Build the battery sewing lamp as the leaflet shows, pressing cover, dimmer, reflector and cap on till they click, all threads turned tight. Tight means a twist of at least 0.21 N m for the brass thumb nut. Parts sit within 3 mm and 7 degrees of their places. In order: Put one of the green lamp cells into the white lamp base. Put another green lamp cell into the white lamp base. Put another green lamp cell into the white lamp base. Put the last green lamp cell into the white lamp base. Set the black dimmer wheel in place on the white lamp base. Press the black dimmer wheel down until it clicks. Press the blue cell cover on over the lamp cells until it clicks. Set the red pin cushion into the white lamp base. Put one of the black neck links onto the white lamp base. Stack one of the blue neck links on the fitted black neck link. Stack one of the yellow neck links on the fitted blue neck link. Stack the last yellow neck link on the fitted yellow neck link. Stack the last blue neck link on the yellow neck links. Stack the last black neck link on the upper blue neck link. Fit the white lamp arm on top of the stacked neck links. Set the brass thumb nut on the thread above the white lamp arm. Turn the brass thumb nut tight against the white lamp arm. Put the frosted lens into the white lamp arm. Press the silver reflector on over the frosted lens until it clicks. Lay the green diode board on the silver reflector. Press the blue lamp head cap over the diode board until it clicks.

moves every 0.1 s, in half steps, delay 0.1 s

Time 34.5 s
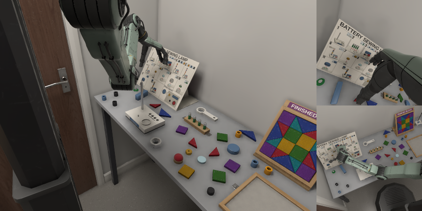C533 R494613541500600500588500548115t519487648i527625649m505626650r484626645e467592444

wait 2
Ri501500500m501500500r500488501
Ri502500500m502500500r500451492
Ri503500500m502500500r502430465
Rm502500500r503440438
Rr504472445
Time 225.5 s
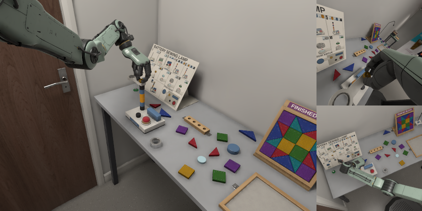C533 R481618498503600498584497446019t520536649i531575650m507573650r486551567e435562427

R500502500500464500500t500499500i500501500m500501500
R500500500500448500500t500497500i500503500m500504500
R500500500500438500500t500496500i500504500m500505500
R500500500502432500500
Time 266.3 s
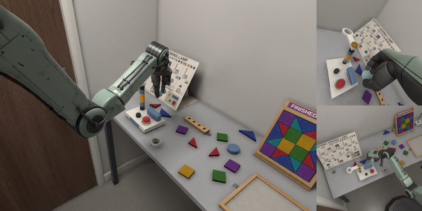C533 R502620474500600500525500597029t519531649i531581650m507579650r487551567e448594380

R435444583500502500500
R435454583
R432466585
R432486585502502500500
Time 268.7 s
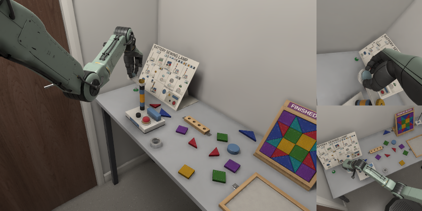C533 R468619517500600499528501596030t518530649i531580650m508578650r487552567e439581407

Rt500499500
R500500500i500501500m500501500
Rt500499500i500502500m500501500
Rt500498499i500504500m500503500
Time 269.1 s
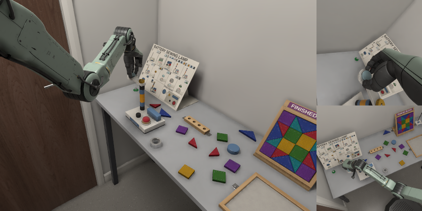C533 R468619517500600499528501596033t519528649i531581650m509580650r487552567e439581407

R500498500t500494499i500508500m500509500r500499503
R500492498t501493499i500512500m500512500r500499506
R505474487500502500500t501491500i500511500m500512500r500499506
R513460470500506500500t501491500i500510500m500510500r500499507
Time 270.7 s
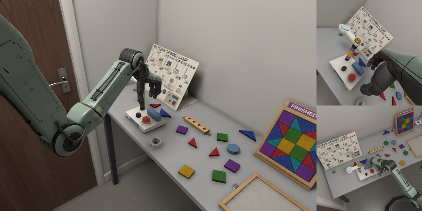C533 R491627459500600500556500583067t519513649i531599650m509599650r487549580e433600367

R526578436500510500500
R526578434500510500500
R526578434500510498500
R523576440500510498500
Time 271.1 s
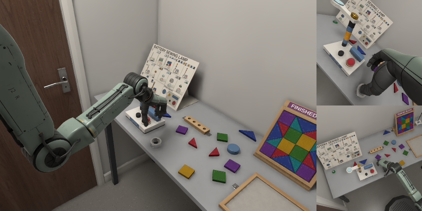C533 R497645444499600500562500578067t519513649i531599650m509599650r487549580e427602356

R517568455500508500500
R510556474
R504532491499502498500
R500510498
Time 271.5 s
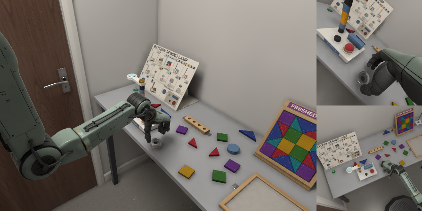C533 R501659436499600500566500575067t519513649i531599650m509599650r487549580e423603350

hold
hold
R500512500t500502500i500498500m500498500
R500526500t500506500i500495500m500495500
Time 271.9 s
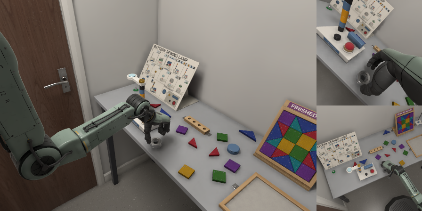C533 R501660436500600500566500575067t519513649i531599650m509599650r487549580e423603350

R500528502
R500526502t500505500i500495500m500495500
R500522500t500504500i500495500m500495500
R500518500i500495500m500495500
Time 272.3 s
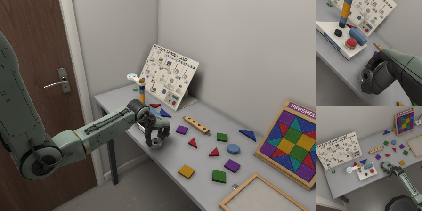C533 R500666436500600500566500575055t519519649i531593650m509593650r487549580e423603350

R500510500t500504500i500495500m500495500
Rt500504500i500495500m500495500
Rt500499500i500495500m499500500
Rt501513498i499495499m499494498r500500498
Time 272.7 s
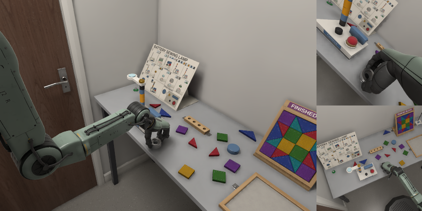C533 R501668436500600500566500575048t519520649i531588650m508588650r487549580e423603350

Rt502528494i498489498m499488496r500500496
Rt504539489i498484496m500483494
Ri498483496r500500496
Rt503537489i498480495m500481494r500500497
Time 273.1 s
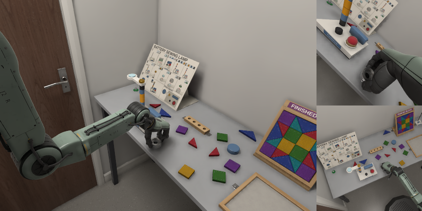C533 R500668436500600500566500575044t520524648i531587650m508587649r487549576e423603350

Rr500500497
Rr500501497
hold
R500496500r500501497
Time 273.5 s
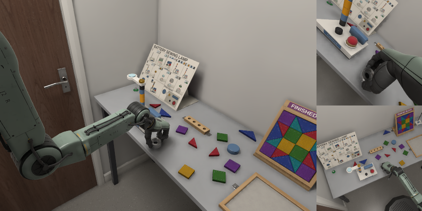C533 R500668436500600500566500575044t520524648i531586650m508587649r487549572e423603350

R497470503
R490442508500498500500r500501497
R468426529500494500500
R447418551500490500500
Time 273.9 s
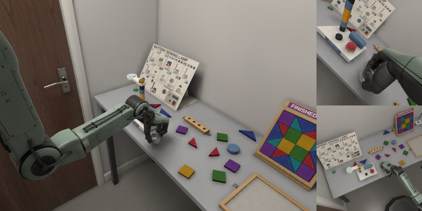C533 R499659437500600500565500576044t519524648i531586650m508586649r487550569e422603350

R436414563500488502500r500501499
R433414564500488502500
R433416564500488502500
R433416566500488502500
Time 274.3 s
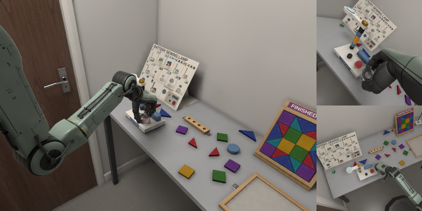C533 R484640451500600500558500581044t519524648i531586650m508586649r487551568e424603353

R438418571500486502500
R443424577500486502500
R452434589501486502500
R465446596501486502500
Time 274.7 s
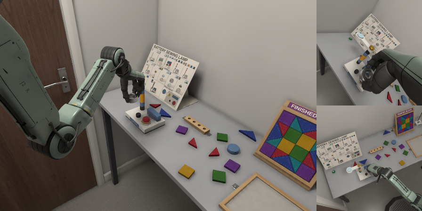C533 R470621470500600500549500587044t519524648i531586650m508586649r487552568e429600369

R476458601500484500500
R486468603500484500500
R495476606502486500500
R502484605502486500500
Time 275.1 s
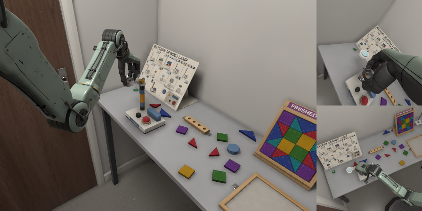C533 R466614490500600499540501592044t519524648i531586650m508586649r487552568e433595385

R504488604502486500500
R505490600502488500500
R506504578502490500500
R504520550
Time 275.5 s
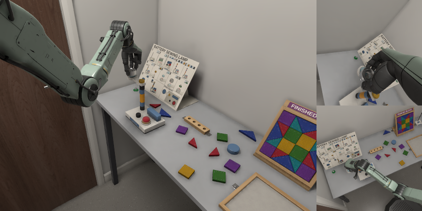C533 R467612512500600499530501595044t519524648i531586650m508586649r487552568e438584404

R501518523504498499500
hold
R500500498
hold
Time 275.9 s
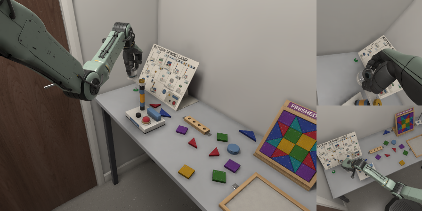C533 R467614517500600500528500596044t519524648i531586650m508586649r487552568e439581408

hold
hold
hold
R502502500
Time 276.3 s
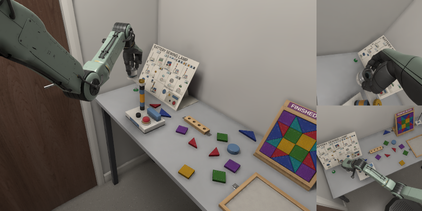C533 R467615517500600500529500596044t519524648i531586650m508586649r487552568e439581407

hold
R500500500
hold
hold
R502504500495500503500
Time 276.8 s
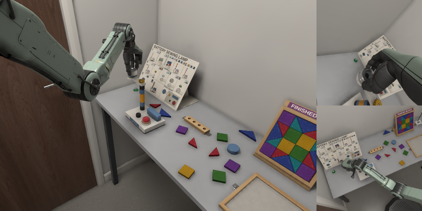C533 R467615517500600500529500596044t519524648i531586650m508586649r487552568e439581408

R502508500492500506500
R501510502
R502514500
R500516500t504538488m499483495
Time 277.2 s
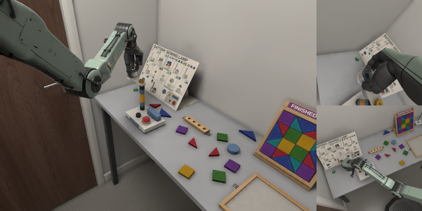C533 R468617517497600497529504596044t519524649i531586650m508586649r487552568e440579409

R498514500
R499518498
R500524498
R498528500
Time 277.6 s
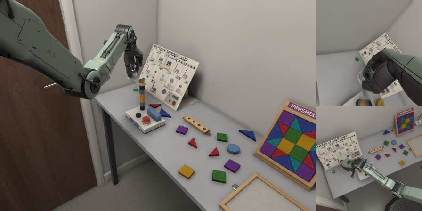C533 R467618517498600498529503596042t520524648i531586649m507586649r487552568e439580409

R499532498
Ri498482496m500483495
hold
R499530498
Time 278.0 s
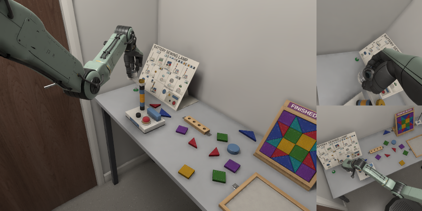C533 R467618517498600499529502596042t520525648i531586649m507585649r487552568e439580409

hold
hold
R499520498
R499512498
R499504498
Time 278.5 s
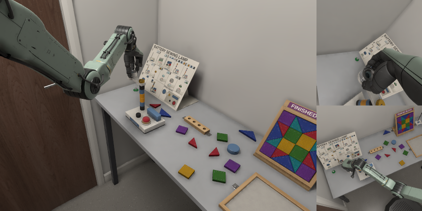C533 R467618517498600499529502596042t520525648i532586650m507586649r487552568e439580409

R499498498
R499498498
R499498498
hold
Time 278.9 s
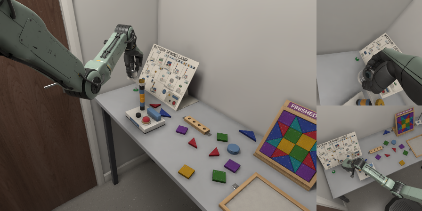C533 R467618517497600497529503596042t520525648i532587650m507586650r487552568e439580409

hold
hold
R500496498
hold
hold
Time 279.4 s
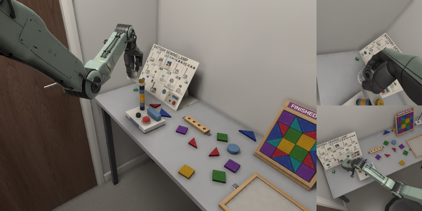C533 R467617517497600497529504596042t520525648i532587650m507586650r487552568e439580409

hold
hold
R500502502t504539488i497479495m500480493
R500504502t504541486i497478494m500479492
R500510500
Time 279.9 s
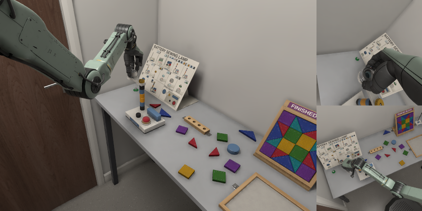C533 R467618517497600497529504596042t520525648i532587650m507586650r487552568e439580409

R499514498t504539488i497479495m500481493
R499520498t503532491i497484496m500485495r500501499
R499526498t503536489i497482495m500482494
R499532498t504540487i497480495m500481493
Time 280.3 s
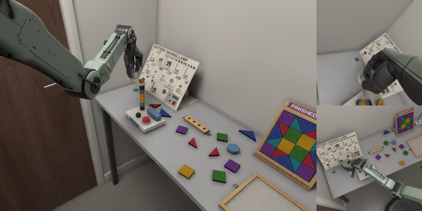C533 R467618517498600498529503596042t520525648i532586650m507586649r487552567e439580409

R499538498t504542486i497479495m500480493
Rr500499500
R499536498
hold
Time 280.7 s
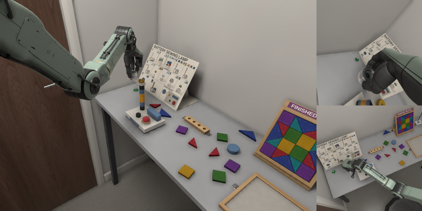C533 R467619517498600499529501596042t519525648i531586649m507585649r487552567e439580408

hold
R501524496
R501514496
R498506500
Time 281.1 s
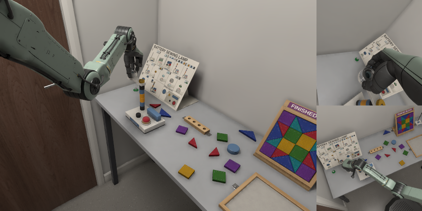C533 R468619517498600499529501596042t519525648i531586649m507585649r487552567e439580408

R498496500
R499496498
hold
hold
Rt502522495i499489498m500489497
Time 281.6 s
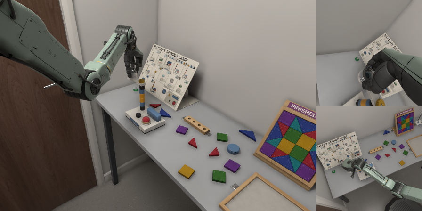C533 R467618517498600498529502596042t519525648i531586650m507586649r487552567e439581408

R498498500t500499500i500499500m500499500
R498500500i500501500m500501500
hold
Rt500501500i500501500m500501500
R498498500t500499500m500501500
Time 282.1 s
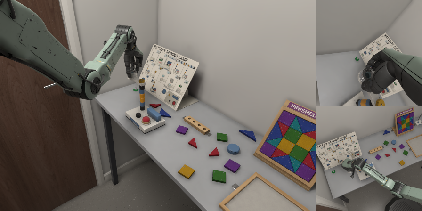C533 R467618517497600498529503596047t519522649i532588650m507587650r487552567e439580408

R500496500t500496500i500504500m500504500r500500501
R500490500t500495500i499505500m501505500r500498506
R500478498t500498500i499505500m501505500r500497509
R500466498t500501500i499501500m501501500r500498509
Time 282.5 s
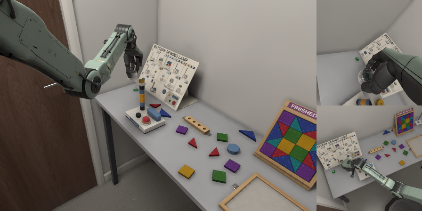C533 R467617517497600497529504596053t519519649i531592650m507591650r487551569e439580409

R500462500i500498500m501499500r500499506
R500464500r500500504
R500480500t500501500
hold
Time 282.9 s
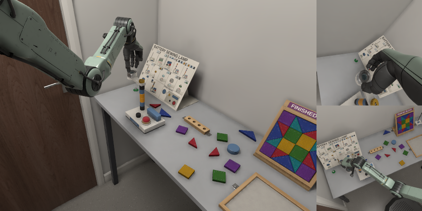C533 R467610517497600497529504596053t519520649i531592650m508592650r487548578e440578410

R500500500r500500501
hold
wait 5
R485496501500486500500t500503500i500497500m500497500
R468494503500472500500t500507500i500495500m500493500
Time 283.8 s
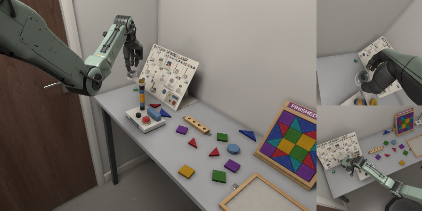C533 R467609517497600497529504596052t519520649i531592650m508592650r487549580e440578411

R455492506500460498500t500505500i500495500m500495500
R445492505502452499500t500504500i500495500m500495500
R441490506502448500500t500503500i500495500m500496500
R443490505502450500500t500504500i500496500m500496500
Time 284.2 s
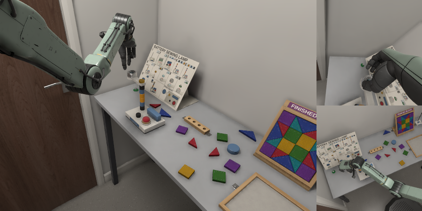C533 R458607518499600497500503600041t520526649i531586650m508586650r487549580e439577412

R453492505502460500500t500499500i499500500m500499500
R468494503500472502500t500509498i499496499m500496499r500500498
R484496500500484502500t500501500i500499500m500499500r500499500
Rt500504500i500498500m500498500r500499500
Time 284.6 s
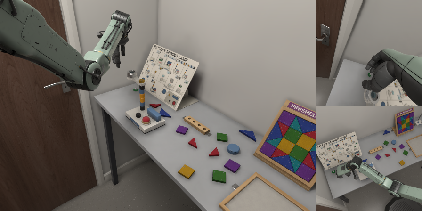C533 R448605519500600498469502595035t520529648i530583650m508582650r487549579e439575415

Rt501511498i500495499m500495499r500500498
R502500500t500499500i500501500m500501500r500501500
hold
Rm500504501r500500502 B505500500
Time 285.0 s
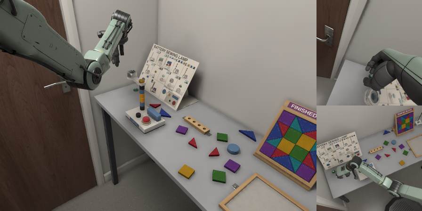C533 R447605519500600498467502594022t520538647i530578649m508578649r487548578e439575415

B514500499
B524500499
B533500499
B541500499
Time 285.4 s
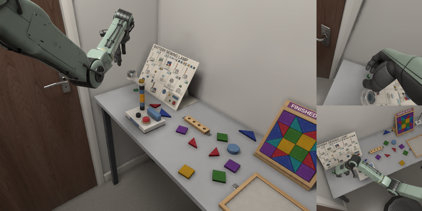C533 R450605523500600498467502594032t520530648i530582650m508582650r487548580e443575420

B547500499
B552500499
B556500498
B558500498
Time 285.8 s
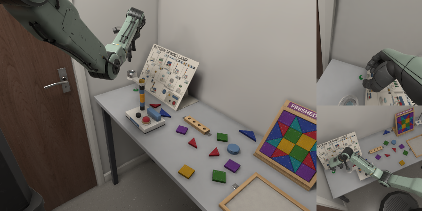C533 R462605541500600498468502595032t520530648i530582650m508582650r487548580e454575437

B558500498
B557500498
B554500498
B549500498
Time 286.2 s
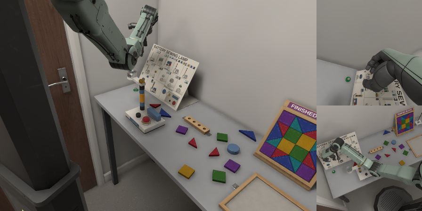C533 R477606563500600498468502595032t519530648i530582650m508582650r487548580e468575459

B542500498
B535500498
B527500499
B517500499
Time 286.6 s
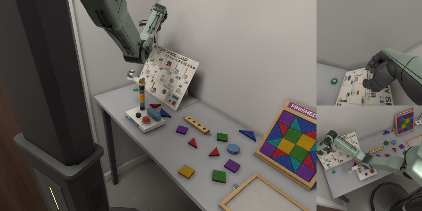C533 R489606579500600498469502595032t519530648i530582650m508582650r487548580e479575475

B508500500
hold
hold
hold
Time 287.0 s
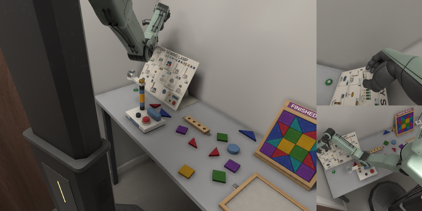C533 R491605583500600498469502595032t520530648i530582650m508582650r487548580e482575479

hold
hold
R489526493500492500500
R474552481500482500500
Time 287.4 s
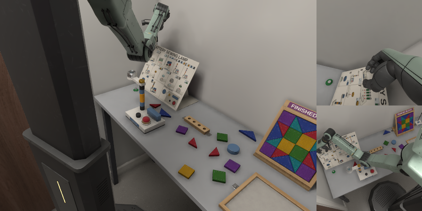C533 R491605583500600498469502595032t520530648i530582650m508582650r487548580e481575479

R461576472502472500500
R456590471502466500500
R454600470500466500500
R454596470502468500500
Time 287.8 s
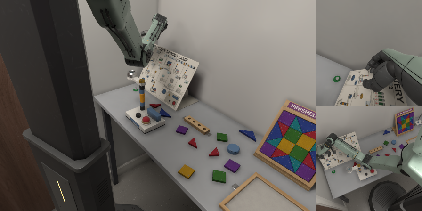C533 R484621578500600499450502587032t520530648i530582650m508582650r487548580e479580474

R456592469501468502500
R458588469501468502500
R458586471502468500500
R461584474502472500500
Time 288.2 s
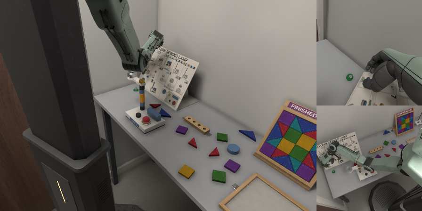C533 R474642571500600499430500572032t520530648i530582650m508582650r487548580e476583470

R473572483500480500500
R486556490500490500500
R495530495500496500500
hold
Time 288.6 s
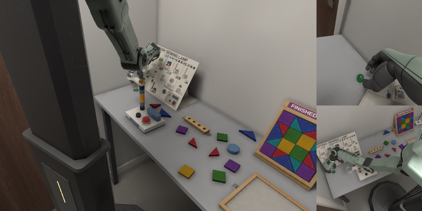C533 R467659567500600500420500560033t520530648i530582650m508582650r487548580e475582472

R500498500
hold
hold
hold
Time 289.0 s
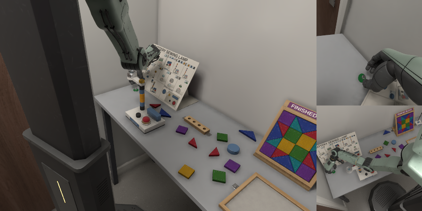C533 R467660567500600500419500559033t520530648i530582650m508582650r487548580e475582472

R500512500t500503500i500498500m500497500
R500526500t500504500i500496500m500495500
R500530502m500495500
R500526502502500500500t500503500i500496500m500495500
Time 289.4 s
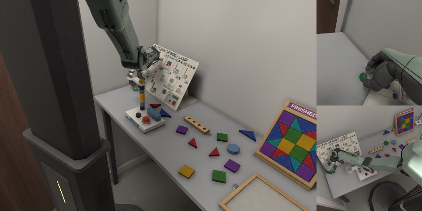C533 R467663567500600500419500559027t520533648i530579650m508578650r487548580e475581473

R500522500t500503500i500496500m500495500
R500518498i500496500m500495500
Rt500503500i500496500m500495500
R500502500t500503500i500496500m500495500
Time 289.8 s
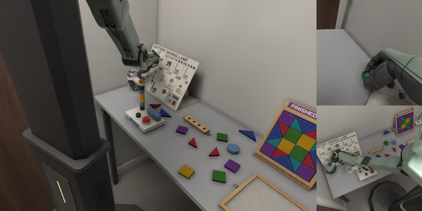C533 R467668567500600500419500559018t520536648i530575650m508572650r487548580e476579475

Rt500503500i500496500m500496500
Rt500503500i500496500
Rt499503500i500496500
Rt499504500
